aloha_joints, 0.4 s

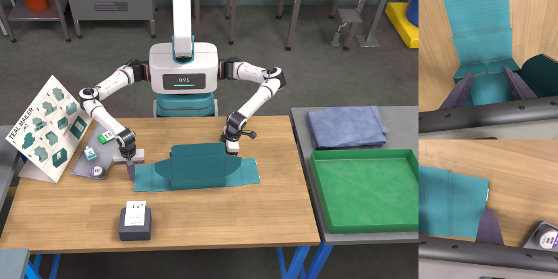R joints 99 39 -98 81 -84 90 -142, 539 -247 17, 0 -2 -100, 4 -100 2, 0. L joints 119 34 -116 83 -58 78 -45, 523 167 86, 2 -16 -99, 100 6 1, 74. Torso joints 212. Base. Camera 1663 9 1491, -67 5 -74, 5 100 2
[2.084, 0.592, -2.033, 1.452, -1.018, 1.356, -0.789, 0.58, 1.736, 0.686, -1.706, 1.411, -1.459, 1.574, -2.471, 0.00, 0.212, 0.000, 0.000, 0.000]

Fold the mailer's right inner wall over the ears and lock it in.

[2.063, 0.595, -2.053, 1.482, -1.040, 1.331, -0.787, 0.59, 1.781, 0.641, -1.672, 1.387, -1.415, 1.627, -2.453, 0.00, 0.211, 0.000, 0.000, 0.000]
